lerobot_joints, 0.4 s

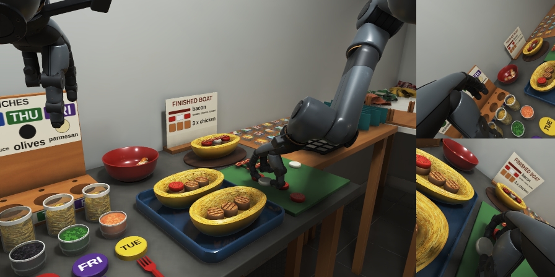R joints 50 45 -113 108 1 -72 132, 408 -114 39, 0 0 -100, 97 -25 0, 17, tips 17 23 107, 26 68 109, 6 44 66, -13 41 58. L joints 68 112 -109 123 -3 4 85, 481 336 299, 15 -8 -98, -86 47 -17, 75, tips 17 -1 124, 28 -93 125, 6 -92 125, -13 -40 66. Torso joints 882. Base. Camera 16 506 392, 66 -68 -31, -72 -70 1
{"right_j1.pos": 49.8, "right_j2.pos": 45.4, "right_j3.pos": -113.2, "right_j4.pos": 107.8, "right_j5.pos": 0.8, "right_j6.pos": -71.8, "right_j7.pos": 132.0, "right_grip.pos": 17, "right_thumb_x.pos": 17.0, "right_thumb_y.pos": 23.0, "right_thumb_z.pos": 107.5, "right_index_x.pos": 25.9, "right_index_y.pos": 68.5, "right_index_z.pos": 108.7, "right_middle_x.pos": 5.6, "right_middle_y.pos": 44.0, "right_middle_z.pos": 65.8, "right_ring_x.pos": -13.3, "right_ring_y.pos": 40.9, "right_ring_z.pos": 58.3, "left_j1.pos": 68.0, "left_j2.pos": 111.7, "left_j3.pos": -109.2, "left_j4.pos": 122.6, "left_j5.pos": -3.3, "left_j6.pos": 3.9, "left_j7.pos": 84.7, "left_grip.pos": 78, "left_thumb_x.pos": 16.7, "left_thumb_y.pos": -0.8, "left_thumb_z.pos": 123.6, "left_index_x.pos": 27.8, "left_index_y.pos": -92.5, "left_index_z.pos": 124.7, "left_middle_x.pos": 5.6, "left_middle_y.pos": -92.5, "left_middle_z.pos": 124.7, "left_ring_x.pos": -13.1, "left_ring_y.pos": -40.1, "left_ring_z.pos": 66.5, "t1.pos": 881.6, "forward.pos": 0.0, "left.pos": 0.0, "turn_left.pos": 0.0}

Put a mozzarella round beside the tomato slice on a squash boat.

{"right_j1.pos": 56.5, "right_j2.pos": 44.2, "right_j3.pos": -108.7, "right_j4.pos": 113.4, "right_j5.pos": 10.4, "right_j6.pos": -76.9, "right_j7.pos": 127.1, "right_grip.pos": 2, "right_thumb_x.pos": 17.3, "right_thumb_y.pos": 25.6, "right_thumb_z.pos": 106.4, "right_index_x.pos": 25.9, "right_index_y.pos": 63.5, "right_index_z.pos": 106.8, "right_middle_x.pos": 5.6, "right_middle_y.pos": 45.0, "right_middle_z.pos": 63.4, "right_ring_x.pos": -13.3, "right_ring_y.pos": 41.7, "right_ring_z.pos": 57.4, "left_j1.pos": 67.8, "left_j2.pos": 111.7, "left_j3.pos": -108.8, "left_j4.pos": 122.2, "left_j5.pos": -4.4, "left_j6.pos": 4.3, "left_j7.pos": 86.0, "left_grip.pos": 78, "left_thumb_x.pos": 16.8, "left_thumb_y.pos": -0.6, "left_thumb_z.pos": 123.7, "left_index_x.pos": 28.1, "left_index_y.pos": -92.6, "left_index_z.pos": 124.6, "left_middle_x.pos": 5.6, "left_middle_y.pos": -92.4, "left_middle_z.pos": 124.7, "left_ring_x.pos": -13.1, "left_ring_y.pos": -40.1, "left_ring_z.pos": 66.6, "t1.pos": 880.6, "forward.pos": 0.1, "left.pos": 0.0, "turn_left.pos": 0.0}
